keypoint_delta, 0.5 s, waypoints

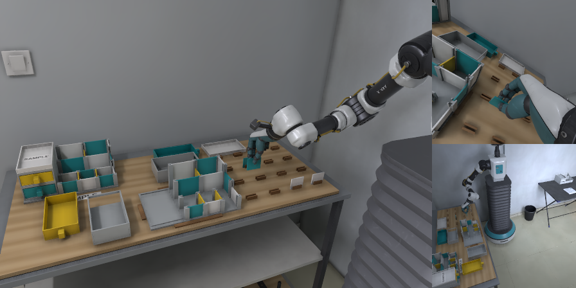R 155 559 1011, -13 99 -5, -38 -1 92, 0, tips 15 39 124, 24 54 125, 6 53 126, -10 41 57, -21 40 52. Base. Camera 692, 2 44 90, 100 -3 0

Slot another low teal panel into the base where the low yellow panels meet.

R403465417499501500495500508t501513495i499494498m500492496r500502499l500500500 B500500500
